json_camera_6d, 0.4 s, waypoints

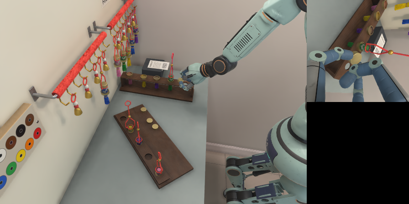R 130 -109 1045, -57 15 80, 8 -97 24, 27, tips 0 -19 136, -18 -11 95, -21 14 148. Base. Camera 1564, 0 -72 -69
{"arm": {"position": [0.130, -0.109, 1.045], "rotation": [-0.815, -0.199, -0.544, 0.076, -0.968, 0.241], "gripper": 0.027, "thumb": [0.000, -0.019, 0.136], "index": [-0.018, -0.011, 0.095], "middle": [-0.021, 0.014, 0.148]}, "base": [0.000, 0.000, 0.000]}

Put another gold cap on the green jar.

{"arm": {"position": [0.138, -0.145, 1.067], "rotation": [-0.793, -0.211, -0.571, 0.098, -0.970, 0.223], "gripper": 0.012, "thumb": [0.000, -0.016, 0.135], "index": [-0.018, -0.011, 0.095], "middle": [-0.017, 0.009, 0.147]}, "base": [0.000, 0.000, 0.000]}
